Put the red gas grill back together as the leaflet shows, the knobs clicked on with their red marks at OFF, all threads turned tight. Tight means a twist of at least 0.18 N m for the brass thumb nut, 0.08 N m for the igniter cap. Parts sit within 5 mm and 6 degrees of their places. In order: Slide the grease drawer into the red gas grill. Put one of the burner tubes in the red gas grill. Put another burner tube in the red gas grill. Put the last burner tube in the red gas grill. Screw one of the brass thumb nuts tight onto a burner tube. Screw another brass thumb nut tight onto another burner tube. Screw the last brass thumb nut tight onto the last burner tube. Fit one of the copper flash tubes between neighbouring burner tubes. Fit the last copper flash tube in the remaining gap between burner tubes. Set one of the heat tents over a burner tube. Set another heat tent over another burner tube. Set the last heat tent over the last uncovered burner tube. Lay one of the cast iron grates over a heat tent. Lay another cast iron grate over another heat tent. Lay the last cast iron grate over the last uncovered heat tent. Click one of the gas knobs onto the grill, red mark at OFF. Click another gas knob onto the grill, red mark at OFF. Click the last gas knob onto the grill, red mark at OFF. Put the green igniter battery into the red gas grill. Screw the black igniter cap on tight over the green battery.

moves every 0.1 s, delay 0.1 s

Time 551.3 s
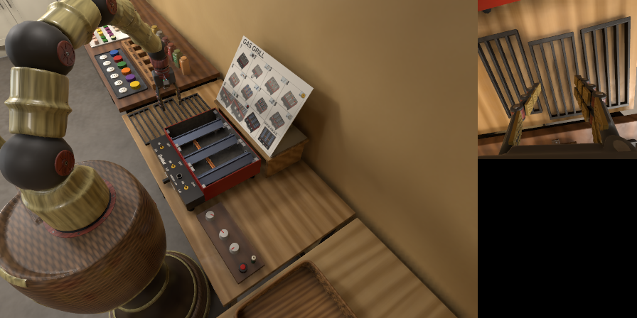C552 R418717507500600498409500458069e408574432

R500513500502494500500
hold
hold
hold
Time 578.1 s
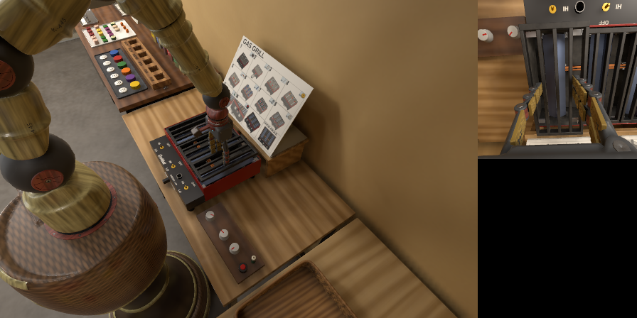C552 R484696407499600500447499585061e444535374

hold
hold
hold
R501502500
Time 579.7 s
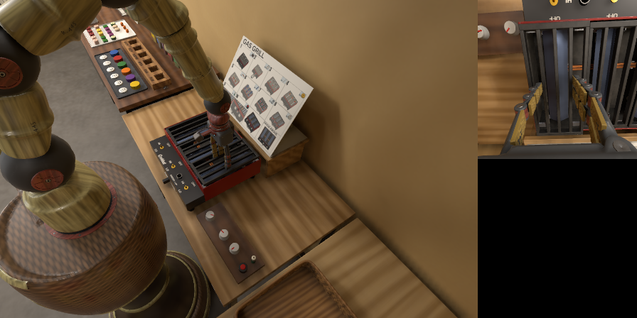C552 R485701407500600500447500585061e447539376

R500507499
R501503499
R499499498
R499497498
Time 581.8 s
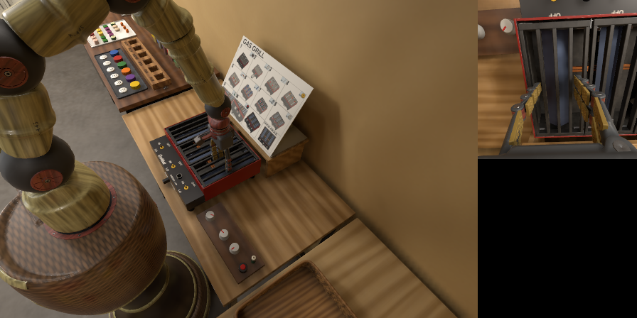C552 R485706407500600500447500585068e449542378

R500472495501507500500
R501476489500512500482
R503485476500519500500
R505493463500526500500
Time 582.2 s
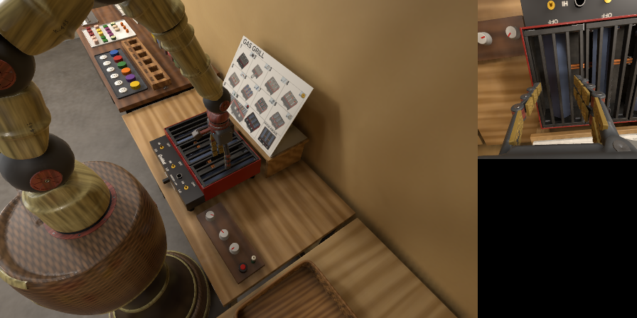C552 R485697405500600500454500589068e445536373

R507502450500536500500
R508507444500543500500
R507512443500548500500
R507513444500549500500
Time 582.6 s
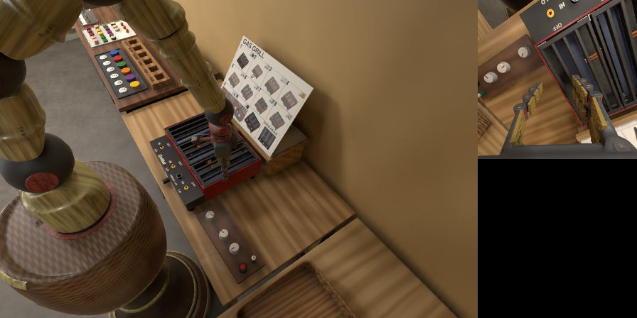C552 R488697388500600501499499600058e447534364

R506514446499550500500
R506514447499550500500
R506515447499550500500
R506516446499549500500
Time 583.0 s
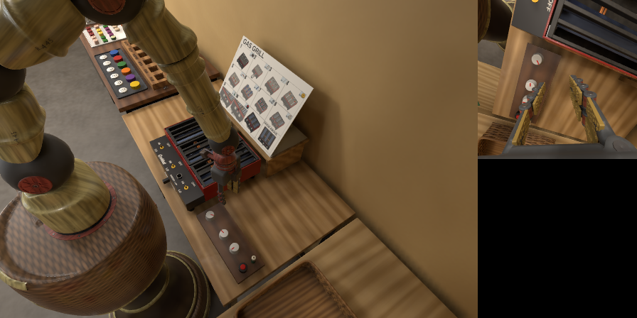C552 R491703367500600501562499578050e453536354

R507517445499548500500
R506519446499545500500
R505520451499539499500
R504519459499531499500
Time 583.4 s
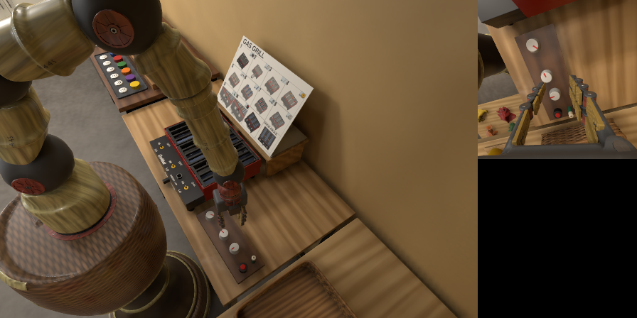C552 R494710345499600501597501523050e461542341

R503516472499521499500
R501513483499513500500
R500508493
hold
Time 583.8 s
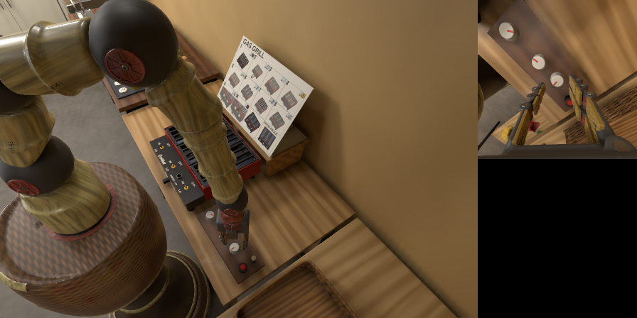C552 R496717333500600501600500490050e466548333

hold
R499498500500500499500
hold
hold
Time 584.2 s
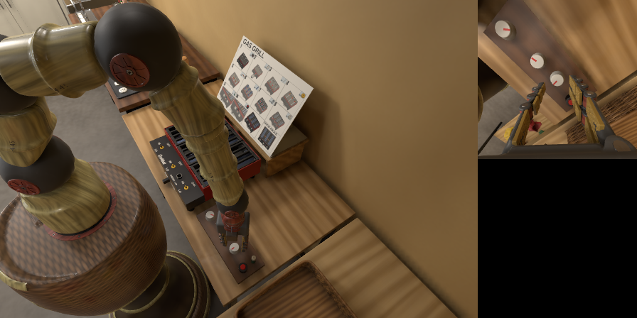C552 R496718332500600500599500489050e466549333

hold
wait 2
R498498501
hold
R498498501
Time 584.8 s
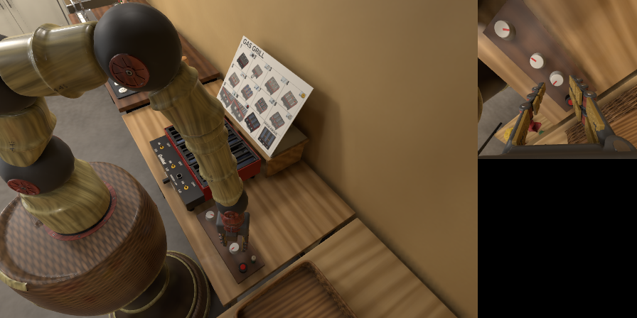C552 R496718332500600500599500489050e466549333

hold
hold
hold
R499504501
R499510501
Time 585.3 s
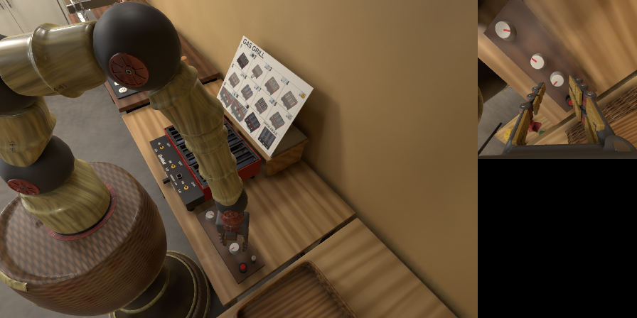C552 R495718333500600500599500489050e466549333

R498517501
R499518500
R498516500
R499512500
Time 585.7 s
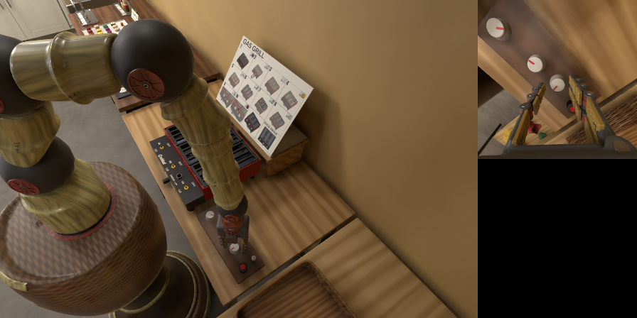C552 R496725333500600500599500489050e470554333

R498508500
R498504500500499500474
R499501500
hold
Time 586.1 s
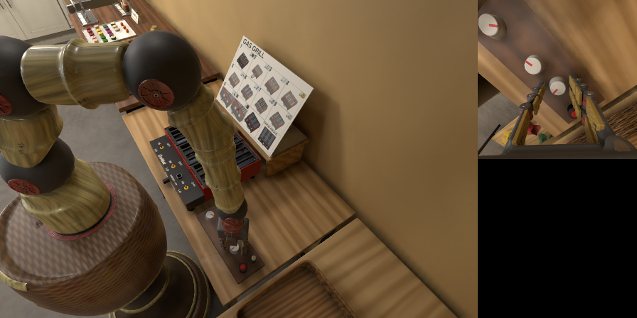C552 R495729333500600500599500489050e472557333

hold
hold
hold
hold
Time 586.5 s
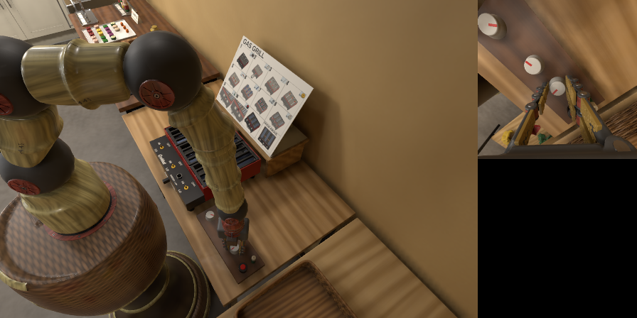C552 R495729333500600500599500490035e472558333

hold
hold
hold
hold
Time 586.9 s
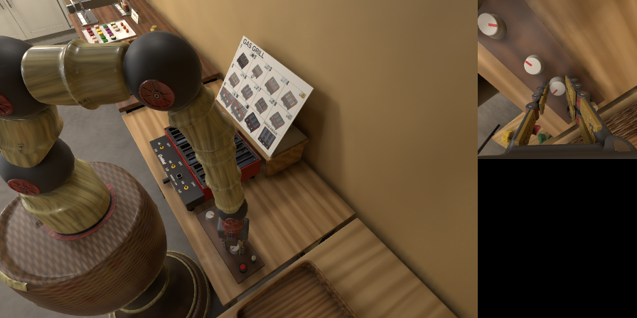C552 R495729333500600500599500490034e472558333

hold
R498488500500499500500
R496476503500495500500
R490464511500480499500
R481461519499465500500
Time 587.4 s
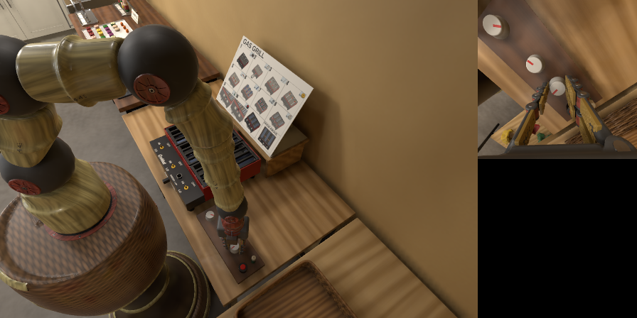C552 R495725333500600500600500492034e470554333

R476462527499453500500
R474466530500447501500
R473472532500444501500
R473476531500443501500
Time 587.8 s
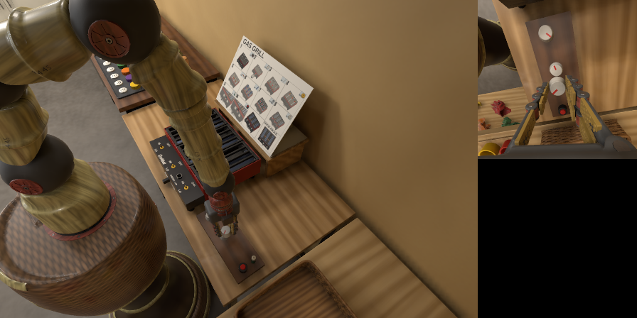C552 R487711343501600499588500548034e458541340

R472479531500443501500
R472481531500443501500
R472485532500443501500e476487518
R471489533500442501500e478491519
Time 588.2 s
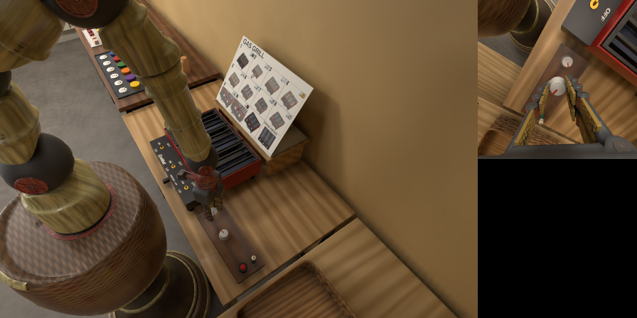C552 R476702355501600499528501596034e448532348

R470493534501443501500e481494520
R469496536501443501500
R468500537501444501500
R467503537500445500500
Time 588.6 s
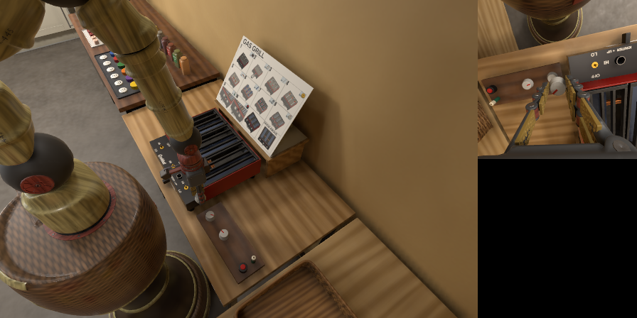C552 R465699368501600500452501588034e439529356

R469505535501452500500
R472508531501460501500
R480510523501471501500
R487511514501481501500
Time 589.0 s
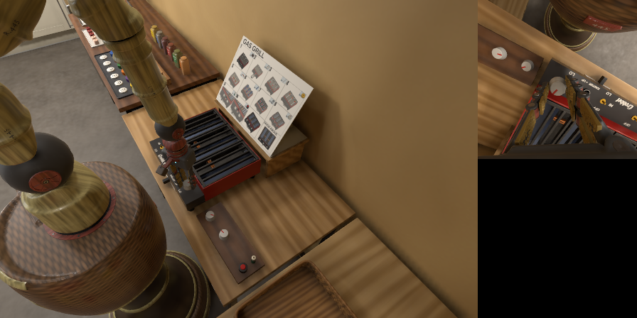C552 R453701382501600500408501539034e433531366

R494507506501491501500
hold
hold
hold
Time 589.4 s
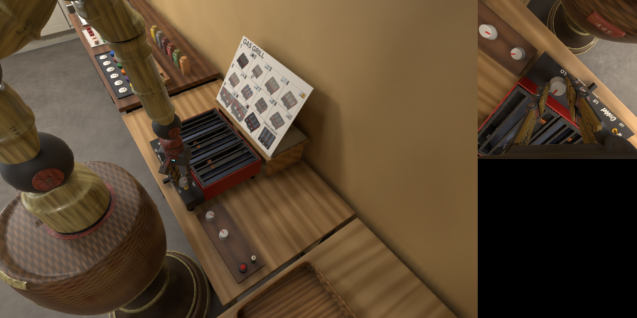C552 R449705386500600500403500523034e433533370

hold
hold
R501499498
R501499498
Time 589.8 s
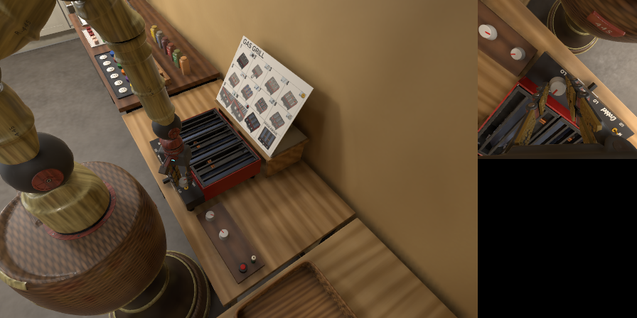C552 R449705386500600500403499523034e433533370

R501499498
hold
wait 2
R500502498
R501504498500500499500
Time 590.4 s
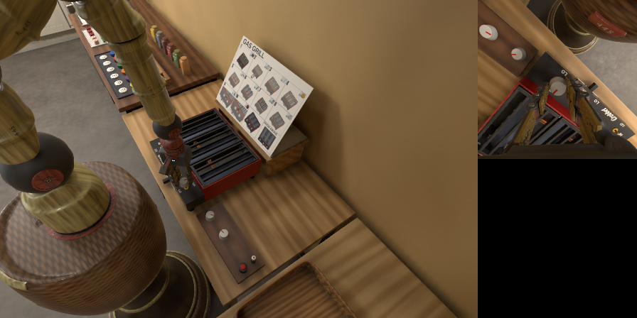C552 R450705385500600500403499523034e433533370

R501506498
R501506499
R500509499
R500511499
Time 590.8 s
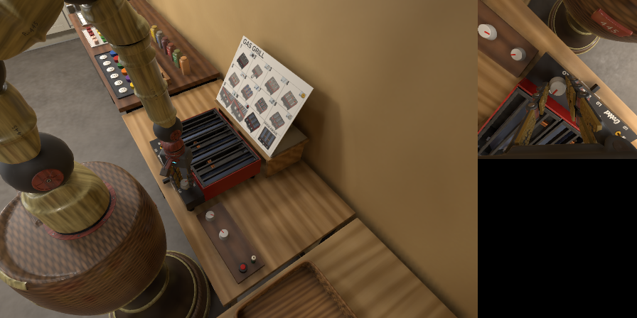C552 R450707385500600500403500523034e435535371

R499510498
R500506499
R500502499
hold
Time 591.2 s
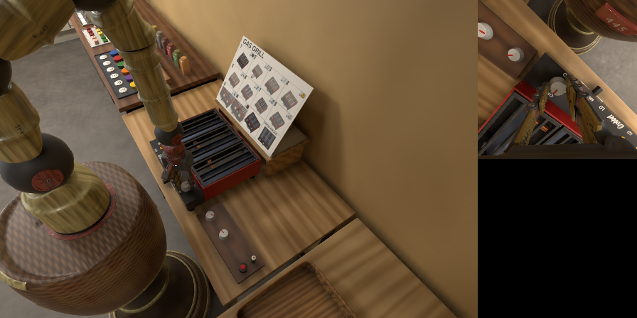C552 R450711385500600500403500523034e438538373

hold
R500505499
R500508499
R500511499
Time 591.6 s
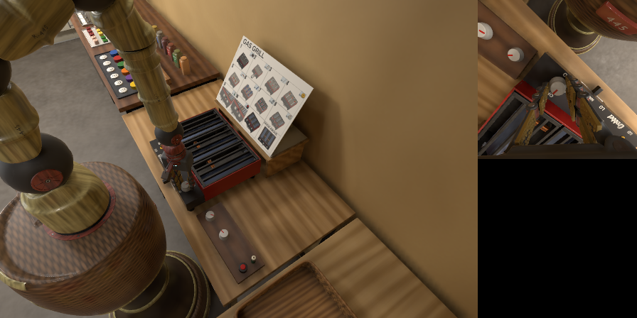C552 R450711385500600500403500523034e438539373

R500513499
R500514499
hold
R500510499
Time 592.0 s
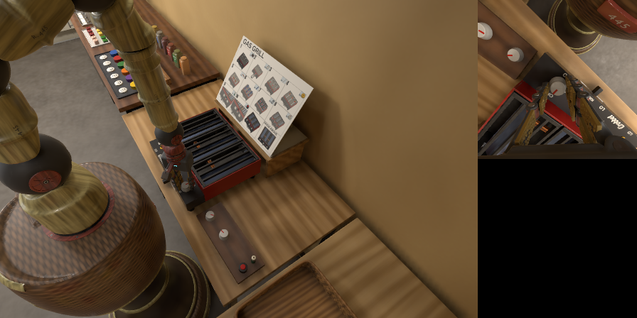C552 R450711385500600500403500523034e438539374

R500506499
R500502499
R500500499
R500498499
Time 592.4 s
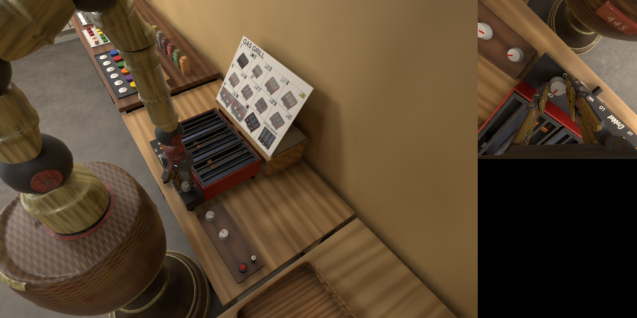C552 R450711385500600500403500523034e438539374

R500497499
hold
hold
R500497499500500500512
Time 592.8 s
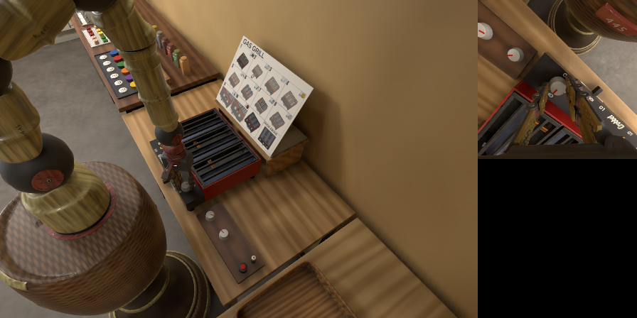C552 R450711385500600500403500523034e438539373

hold
hold
hold
hold
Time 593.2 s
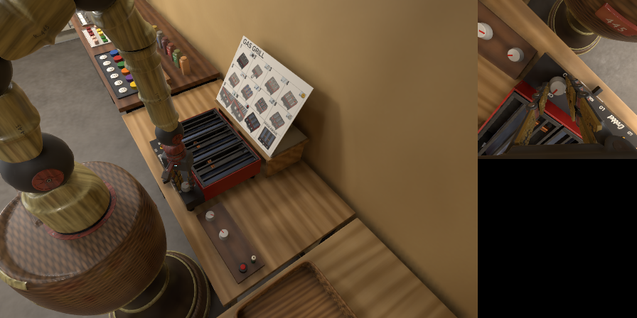C552 R450711385500600500403500523036e438539373

hold
hold
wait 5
R499499498
hold
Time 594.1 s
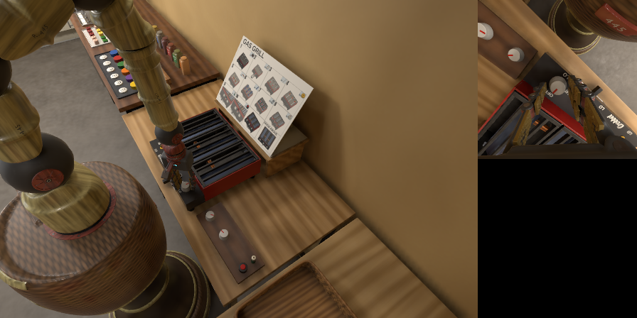C552 R450711385500600500403500523046e437538373

hold
hold
R500488499
R500477499
R500469499
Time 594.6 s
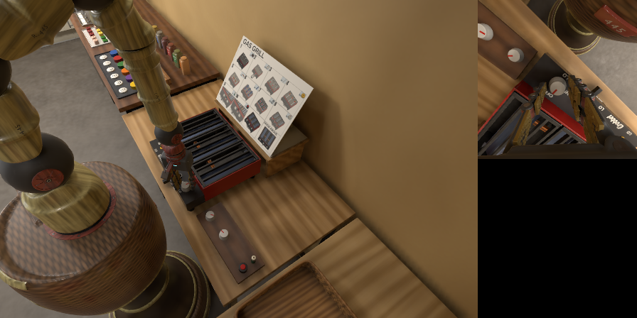C552 R450710385500600500403500523046e437537373

R501471496500500500504
R509479489500497500500
R518490479500493500500
R530500466500487500500
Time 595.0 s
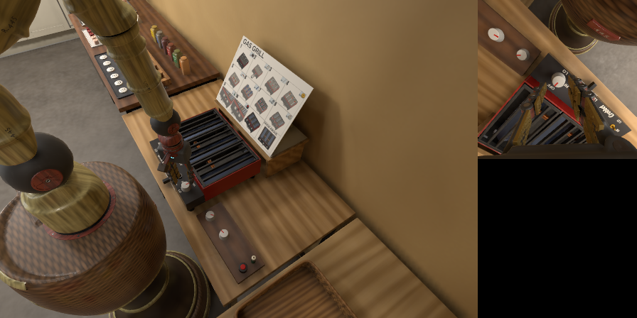C552 R451699384501600500402501522046e431529365

R539504455499481500500
R545508448499476500500
R546511445499473500500
R545516446499472499500
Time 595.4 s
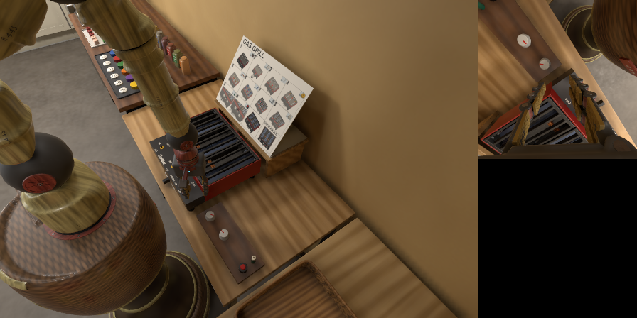C552 R465700369500600501400500498050e441530356

R543521449499473499500
R534527459499477499500
R525531469499482499500
R514529482498488498500
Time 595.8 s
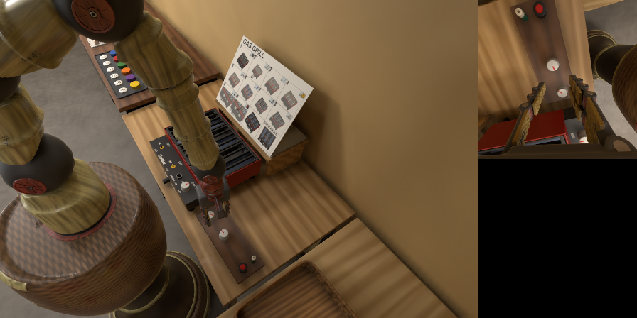C552 R482709350498600502407499463050e456539344

R505523491499493498500
R500512498499497499500
hold
R499499500
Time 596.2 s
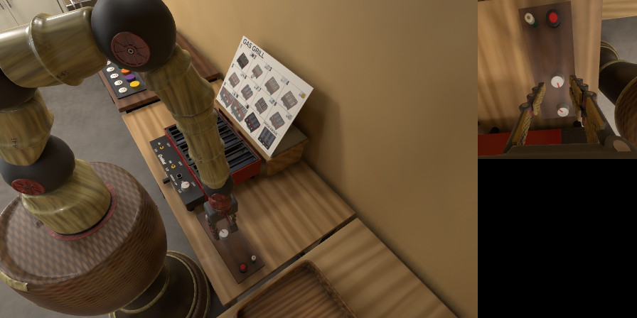C552 R486718345499600501412500452050e464547342

hold
hold
hold
hold
R498498501
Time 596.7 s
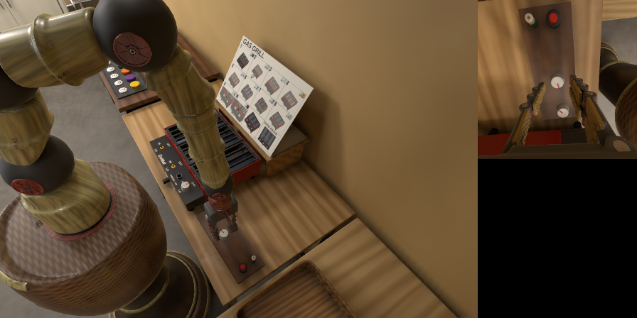C552 R486718345499600500412500452050e464547342

hold
hold
R499499500
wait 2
R498501501500492499500
